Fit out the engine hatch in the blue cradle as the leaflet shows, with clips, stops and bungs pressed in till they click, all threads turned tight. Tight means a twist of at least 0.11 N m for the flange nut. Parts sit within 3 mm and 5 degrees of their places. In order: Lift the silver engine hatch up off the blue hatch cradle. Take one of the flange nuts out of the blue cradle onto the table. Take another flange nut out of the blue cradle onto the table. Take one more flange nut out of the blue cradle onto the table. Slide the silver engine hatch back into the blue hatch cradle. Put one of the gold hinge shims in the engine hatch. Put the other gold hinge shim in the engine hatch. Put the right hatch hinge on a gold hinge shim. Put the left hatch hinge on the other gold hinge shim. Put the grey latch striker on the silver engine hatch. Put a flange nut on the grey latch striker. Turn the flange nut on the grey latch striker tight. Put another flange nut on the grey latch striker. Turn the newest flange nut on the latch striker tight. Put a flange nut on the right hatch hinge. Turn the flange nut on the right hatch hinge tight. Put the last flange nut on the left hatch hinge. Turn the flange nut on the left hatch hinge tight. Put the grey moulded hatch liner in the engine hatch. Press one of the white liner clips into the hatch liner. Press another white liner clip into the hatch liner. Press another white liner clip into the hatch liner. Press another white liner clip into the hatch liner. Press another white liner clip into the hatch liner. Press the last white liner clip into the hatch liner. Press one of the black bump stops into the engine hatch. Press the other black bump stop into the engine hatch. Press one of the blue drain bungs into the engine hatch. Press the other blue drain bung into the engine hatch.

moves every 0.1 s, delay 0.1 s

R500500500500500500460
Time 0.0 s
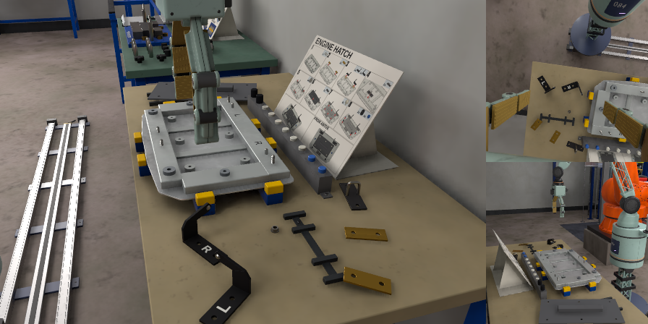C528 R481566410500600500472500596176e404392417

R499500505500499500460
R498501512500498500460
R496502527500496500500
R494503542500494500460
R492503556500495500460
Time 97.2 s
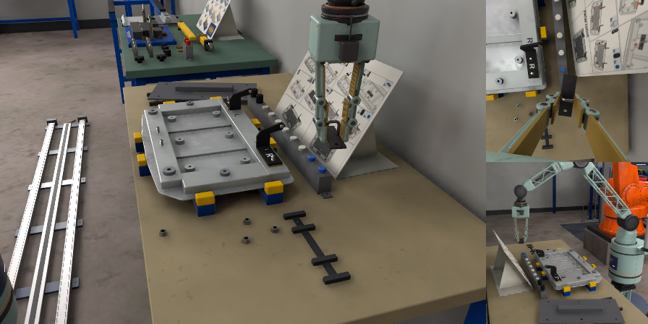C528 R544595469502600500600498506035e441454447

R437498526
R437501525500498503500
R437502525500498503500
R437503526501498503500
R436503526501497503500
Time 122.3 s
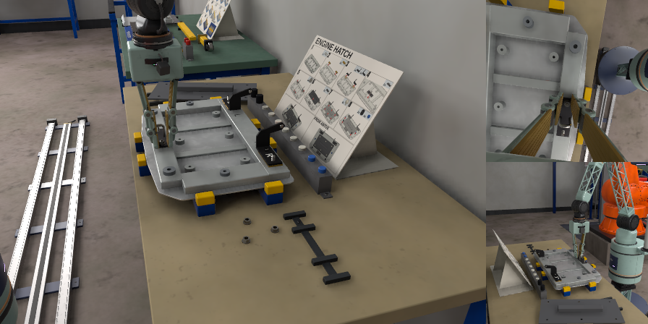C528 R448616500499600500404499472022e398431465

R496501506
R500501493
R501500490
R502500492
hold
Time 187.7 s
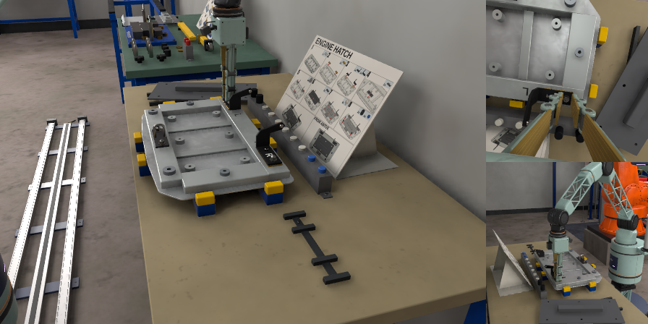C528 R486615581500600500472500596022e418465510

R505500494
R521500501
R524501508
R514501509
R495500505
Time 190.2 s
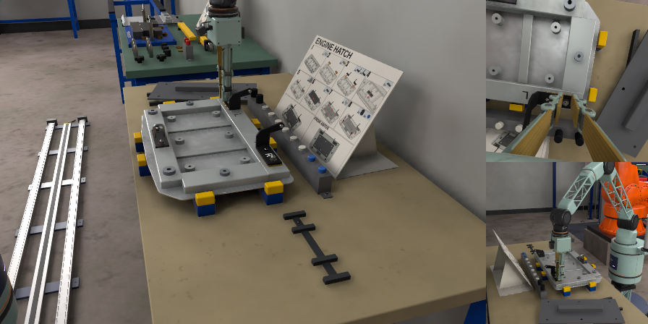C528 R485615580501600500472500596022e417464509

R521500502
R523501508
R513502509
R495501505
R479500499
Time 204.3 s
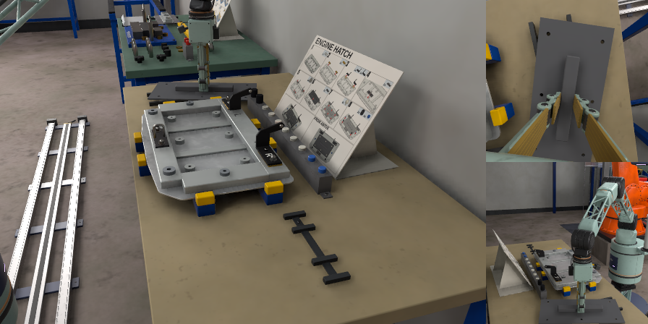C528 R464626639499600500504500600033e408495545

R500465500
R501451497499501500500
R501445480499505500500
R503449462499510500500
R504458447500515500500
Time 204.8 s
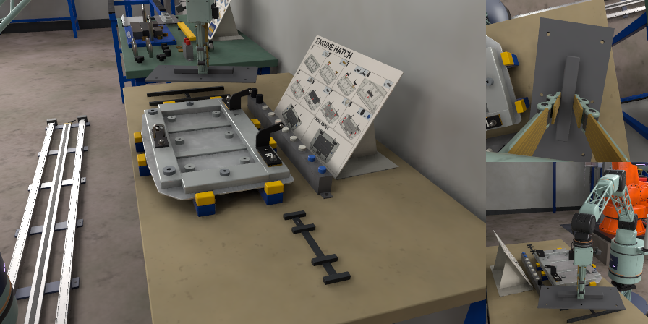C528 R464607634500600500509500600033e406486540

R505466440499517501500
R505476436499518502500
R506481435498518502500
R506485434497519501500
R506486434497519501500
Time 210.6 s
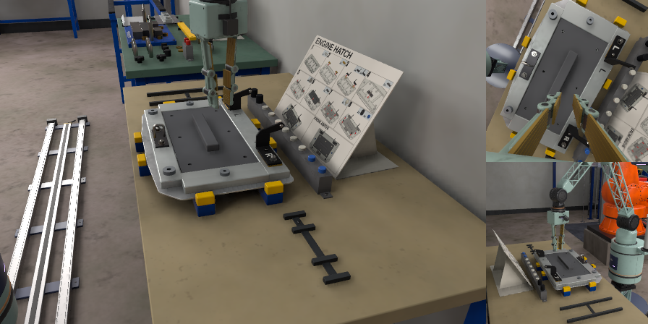C528 R488595516499600500578500562032e409437468

R548494485500471499500
R550497485500471499500
R550500485499470498500
R550504485499470498500
R548509485500469498500
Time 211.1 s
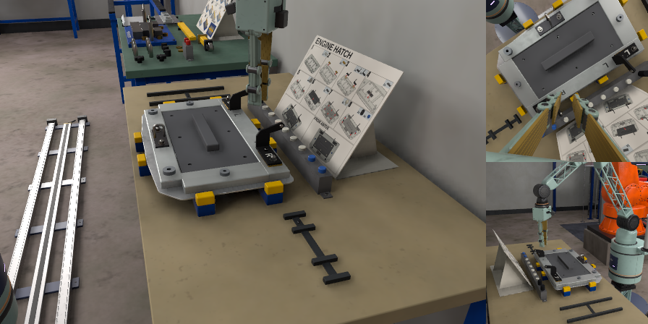C528 R515591508498600500531500595032e426447465

R548513485500469498500
R543521486500471498500
R536529489500474498500
R525537492500480498500
R516542496500487498500
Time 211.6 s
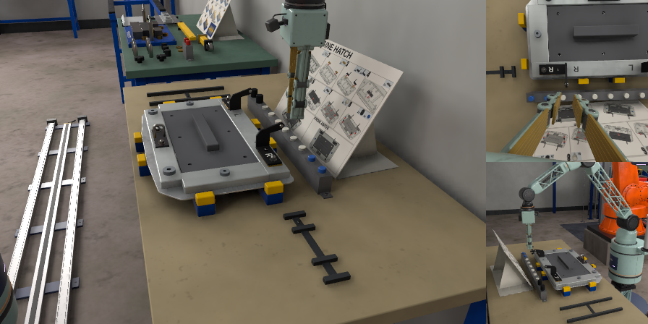C528 R535599502498600500484499599032e440457464

R507542498499494498500
R502538499499498498500
R499529500
R500518500
R500509500
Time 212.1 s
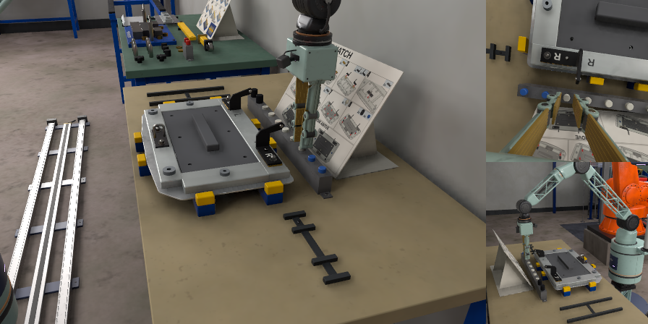C528 R539618501499600499472500596032e449467467

hold
hold
hold
R500500500500500500477
hold
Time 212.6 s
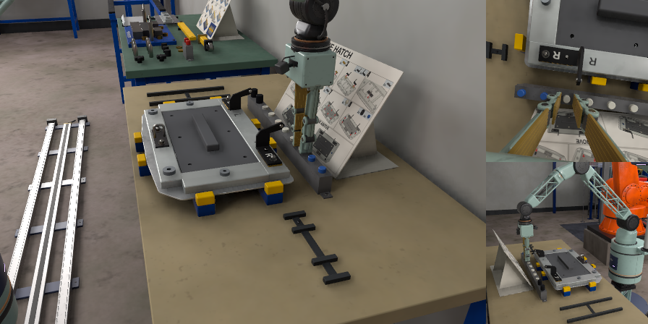C528 R539620501500600499472500596032e449467467

hold
hold
hold
hold
hold
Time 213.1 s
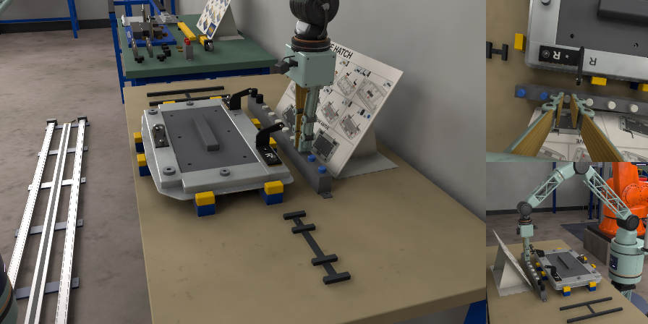C528 R539620501500600499472500596018e449467467

hold
R500493500
R500482500
R499464500
R499451500
R496444499500500500500
R491447497
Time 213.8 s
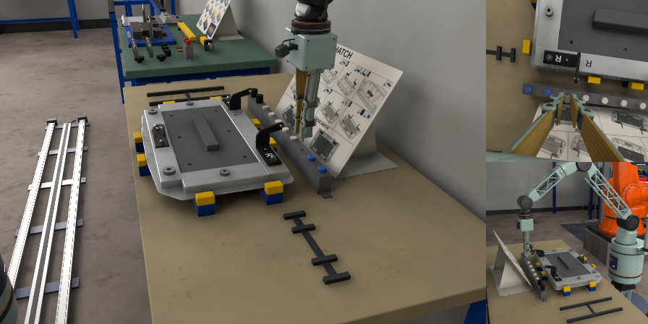C528 R539604501501600500472500596018e442459464

R477459493
R464472488
R450488484
R441499481
R437509480
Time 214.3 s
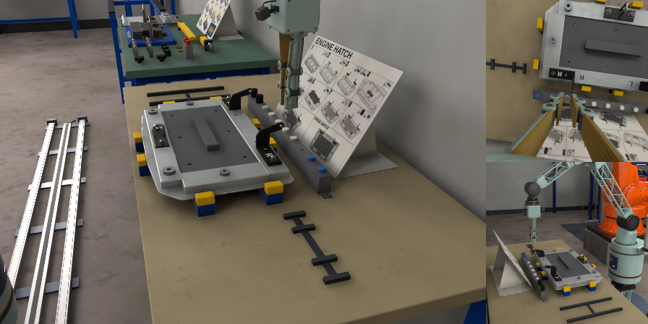C528 R522589495502600500472500596018e423443457

R437515479
R437518479
R437519480
R438519480
R441521481
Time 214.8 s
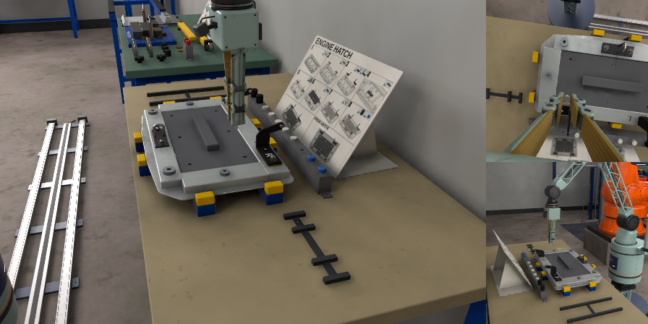C528 R490597485502600500472500596018e406431451

R451525484
R463527488
R480524493
R491517496
R498510499
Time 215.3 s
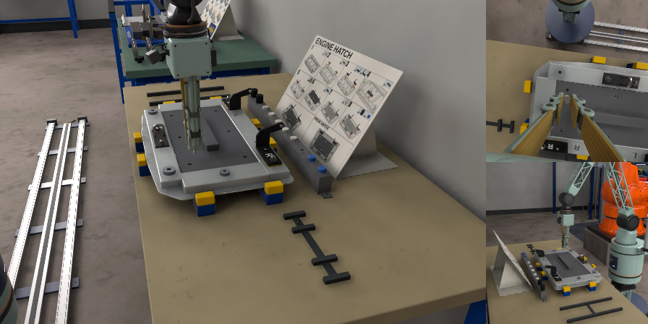C528 R470609478501600500472500596018e404431451

hold
hold
hold
hold
R496501498
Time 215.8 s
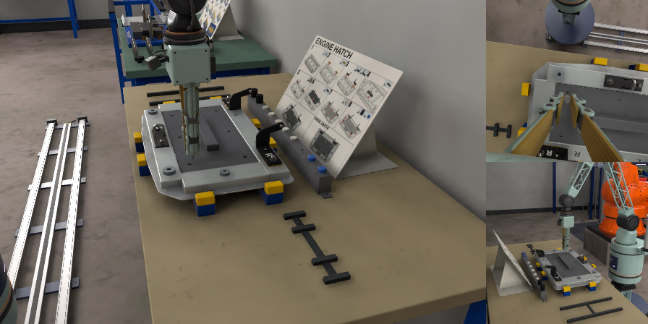C528 R470611478500600500472500596018e405431452

R493503497
R494506498
R497508499
R500509500
R501508500
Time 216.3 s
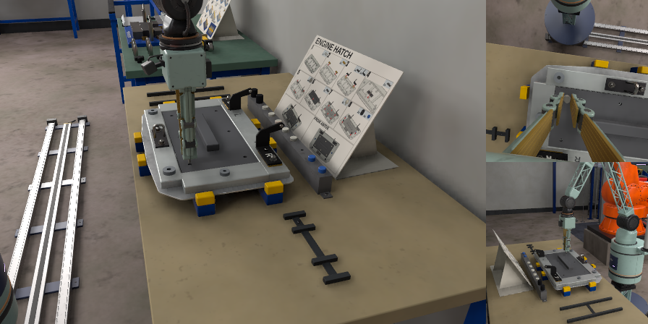C528 R468614477500600500472500596018e406432452

R501508500
R500508500
R499508500
R500508500
R500508500
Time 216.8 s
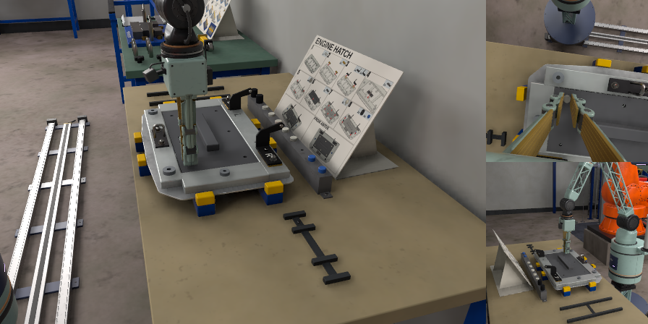C528 R468618477500600500472500596018e409434453

R500508500
R500508500
hold
hold
R500503500
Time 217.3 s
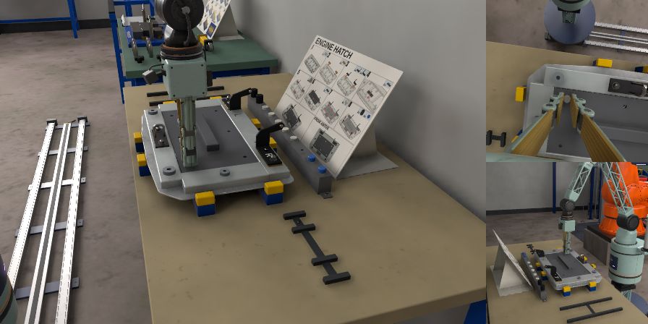C528 R468618477500600500472500596018e409434453

R500499500
R500498500
hold
hold
R500497500500500500511
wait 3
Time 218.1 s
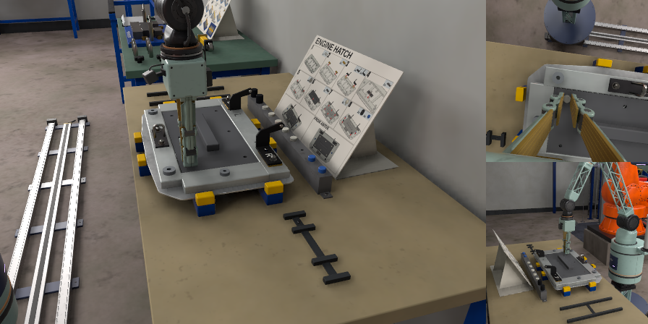C528 R468618477500600500472500596019e409434453

R500500500
hold
hold
hold
R500493500
R502484501500500500503
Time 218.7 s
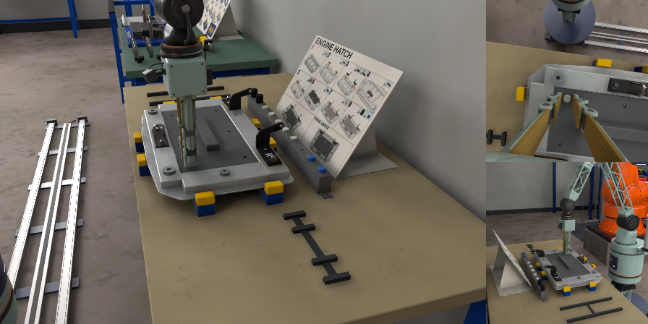C528 R468617477500600500472500596029e409433453

R512472507
R525467514
R540469522
R551476528500499501500
R558484533
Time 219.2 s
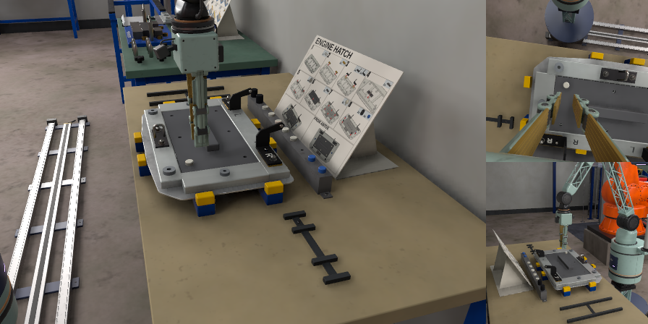C528 R477604482501600500472500596032e404431452

R559486534
R560488534
R560489533
R560493534
R559498534
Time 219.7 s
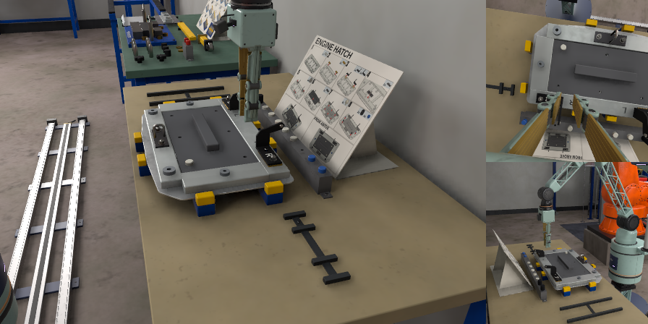C528 R510595501498600499471501596032e425445463

R555508531
R549519527
R537533521
R523543514502501497500
R511545507
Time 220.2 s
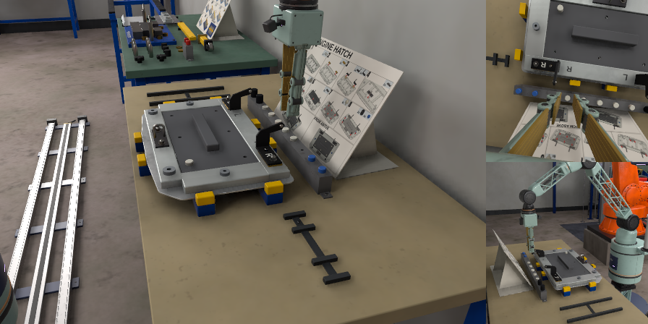C528 R532601513497600498471501596032e440460471

R504541502
R500530500
R500519500
R499509500
hold
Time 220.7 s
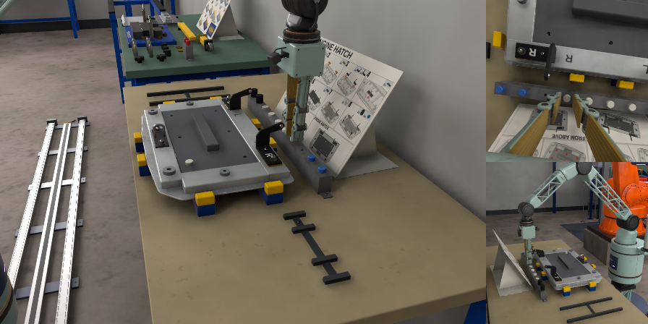C528 R535619515499600500472500596032e447468474

hold
hold
R501501500500500500476
hold
R500500500
